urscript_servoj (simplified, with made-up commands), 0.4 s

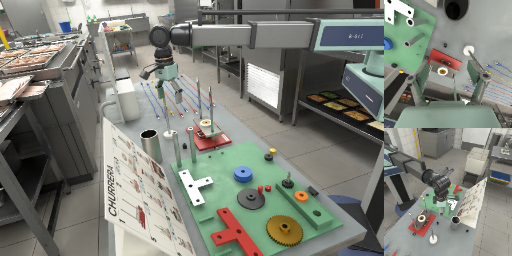R joints -13 95 172 172 0 -95 -48, 830 178 236, 0 0 -100, 87 -49 0, 84. Torso joints 703. Base. Camera 543 965 568, 23 -84 -49, -97 -21 -9
servoj([-0.2245, 1.6590, 0.172, 0.172, -0.0012, -1.6596, -0.8361])
rq_move(33)
set_torso([0.703])
set_base([0.000, 0.000, 0.0000])

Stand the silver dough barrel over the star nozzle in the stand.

servoj([-0.2876, 1.5829, 0.210, 0.210, -0.0011, -1.5834, -0.7817])
set_base([0.000, 0.000, -0.0001])
